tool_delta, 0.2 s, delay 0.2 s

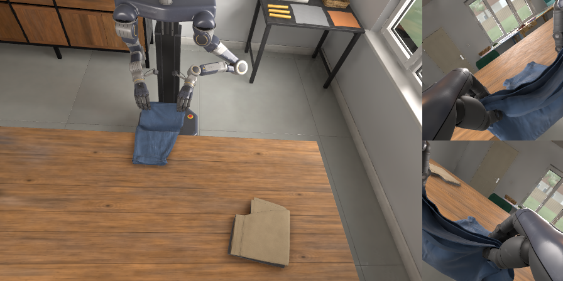R -220 1157 1032, 23 84 -49, 20 -53 -82, 0, tips 17 39 125, 21 55 127, 4 50 126, -12 44 121, -27 49 110. L -51 1158 1038, -20 85 -50, 16 53 84, 0, tips 14 -36 126, 17 -52 126, 4 -50 126, -12 -46 121, -28 -49 109. Base. Camera 2044, 9 81 58, 99 -12 0

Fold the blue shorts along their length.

R501500500t500525489i498484494m501491495r500500500l500500500 L500500500500500500499t503473490i503516494m501508496r500501499l500500500 B530501501
